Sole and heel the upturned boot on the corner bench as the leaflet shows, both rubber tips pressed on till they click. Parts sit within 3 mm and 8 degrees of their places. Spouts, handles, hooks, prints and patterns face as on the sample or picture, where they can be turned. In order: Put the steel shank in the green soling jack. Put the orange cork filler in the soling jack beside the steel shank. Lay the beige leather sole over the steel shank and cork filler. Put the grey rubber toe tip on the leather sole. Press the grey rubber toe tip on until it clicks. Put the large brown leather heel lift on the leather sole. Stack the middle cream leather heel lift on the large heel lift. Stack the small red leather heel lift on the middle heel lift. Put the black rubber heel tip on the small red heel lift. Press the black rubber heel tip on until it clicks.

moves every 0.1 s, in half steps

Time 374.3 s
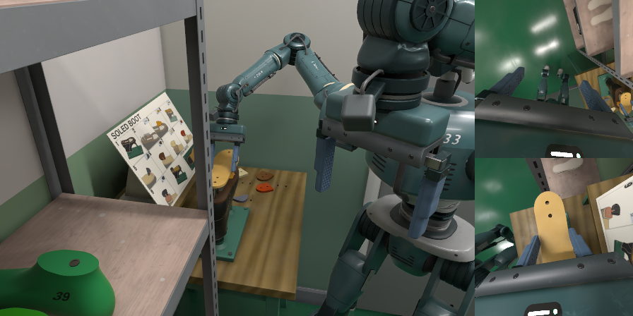C527 R489624472489587452403501524057e548553546 L537561336500600499435500576110e605531357

hold
hold
R500502503502500501500
R500504503
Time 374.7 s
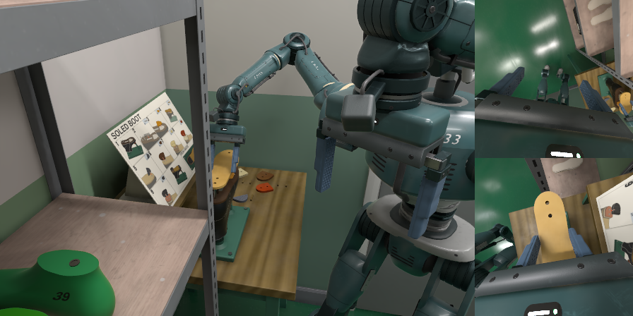C527 R489625472489587452403500524057e548553545 L537561336500600500435500576110e605531357

hold
R500502500
hold
hold
hold
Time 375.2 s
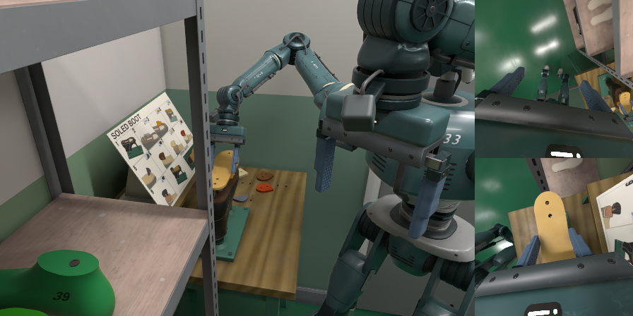C527 R489625472489587452403500524057e548553545 L537561336500600500435500576110e605531357

R500504500
R500508500500502500500
R500510500
R500510500
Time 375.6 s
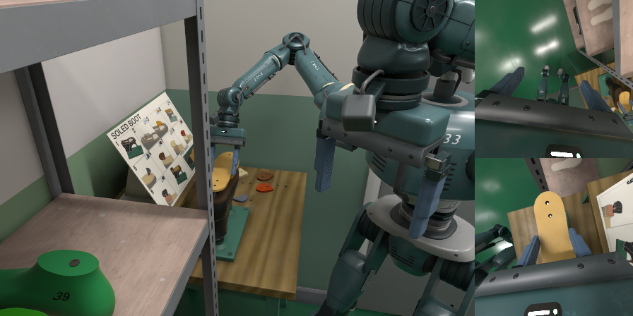C527 R489627472488587452403500524057e548552545 L537561336500600500435500576110e605531357

R500510500
R500512500
R500512500
R500510500
